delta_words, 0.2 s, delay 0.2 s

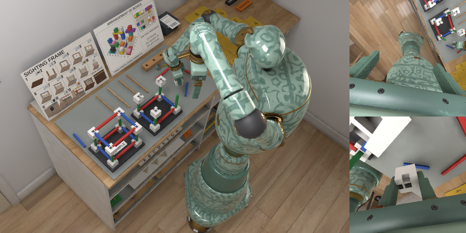R 146 1460 1208, 25 97 8, -29 0 96, 38. L 147 938 774, 0 100 0, -5 0 100, 110. Base. Camera 1612, 7 83 55, 100 -9 0

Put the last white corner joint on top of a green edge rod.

R left 2 up 22 near 33 cw 17 close 10 L right 0
